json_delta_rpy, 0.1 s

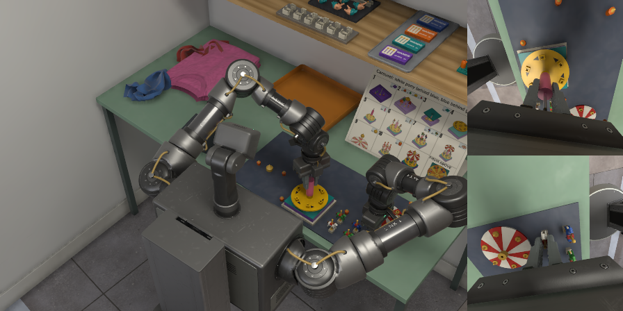R 462 -238 56, 0 0 -100, -100 8 0, 11. L 478 11 115, 0 0 -100, 90 -44 0, 24. Base. Camera -653 -635 1566, 53 46 -71, 61 -79 -5

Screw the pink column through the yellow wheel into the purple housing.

{"right": {"grip": 0.06}, "left": {"rotation": {"roll": 0.0, "pitch": 0.1, "yaw": -11.6}, "grip": 0.00}}
